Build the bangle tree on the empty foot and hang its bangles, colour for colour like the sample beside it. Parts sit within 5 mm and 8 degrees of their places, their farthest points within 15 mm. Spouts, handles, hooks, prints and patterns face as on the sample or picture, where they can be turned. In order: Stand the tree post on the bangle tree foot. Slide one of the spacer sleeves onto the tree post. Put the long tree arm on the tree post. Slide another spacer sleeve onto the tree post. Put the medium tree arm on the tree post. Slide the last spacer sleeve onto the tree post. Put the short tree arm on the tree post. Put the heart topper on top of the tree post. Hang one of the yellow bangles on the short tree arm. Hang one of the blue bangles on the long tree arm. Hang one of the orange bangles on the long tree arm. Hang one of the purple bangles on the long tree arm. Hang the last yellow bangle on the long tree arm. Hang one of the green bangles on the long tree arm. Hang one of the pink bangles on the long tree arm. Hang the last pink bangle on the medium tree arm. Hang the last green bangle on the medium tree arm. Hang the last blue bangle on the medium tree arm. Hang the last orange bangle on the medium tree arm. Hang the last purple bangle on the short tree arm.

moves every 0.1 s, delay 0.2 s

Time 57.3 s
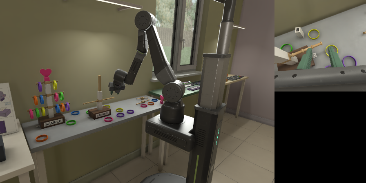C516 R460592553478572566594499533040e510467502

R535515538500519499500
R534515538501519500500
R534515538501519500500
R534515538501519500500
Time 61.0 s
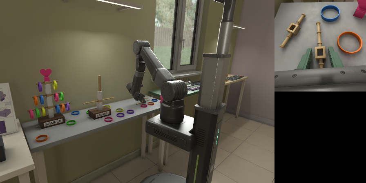C516 R517629619547570553574500433040e507504559

hold
hold
hold
hold
R500494499
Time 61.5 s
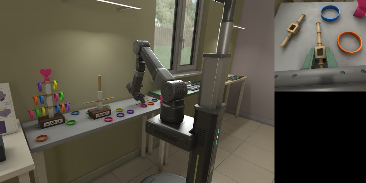C516 R517629619547570553574500433023e507504559

R500485499
R495473493
R486463484
R477458477500501500500
R473458472499502500500
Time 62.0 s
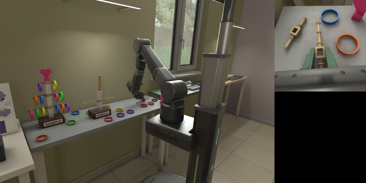C516 R516623618547570553574500433023e507499556

R471460470499502501500
R471460469499502501500
R471460469
R471460469499502500500
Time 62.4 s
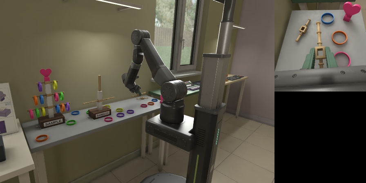C516 R506606607547571552573500432023e504486539

R471460470
R471460470499502501500
R471461470500502501500
R471461469500502501500
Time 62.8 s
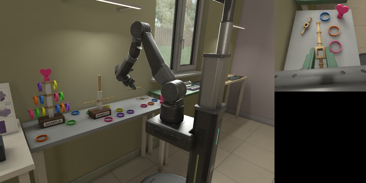C516 R493589594548572550572500431023e504476522

R471461469499502500500
R470462469499502500500
R469463469
R469465467500502501500
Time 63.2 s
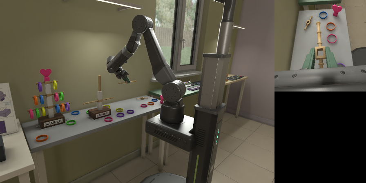C516 R480572581548573548570501429023e507470509

R468467466500502500500
R466471466500502499500
R464474465
R463476464500502499500
